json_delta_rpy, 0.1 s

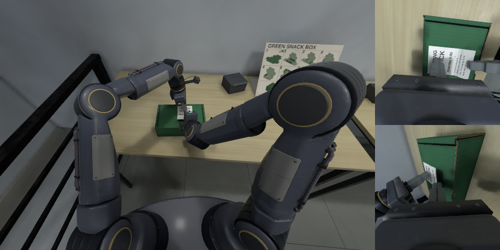R 490 -39 104, 82 13 -56, -57 4 -82, 0. L 579 -38 94, -1 -21 -98, -100 6 0, 0. Base. Head -5 52. Camera 48 -7 631, 61 -5 -79, -9 -100 0

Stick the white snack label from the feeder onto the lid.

{"right": {"grip": 0.20}, "left": {"position": {"x": 0.6, "y": 0.0, "z": -1.0}}}
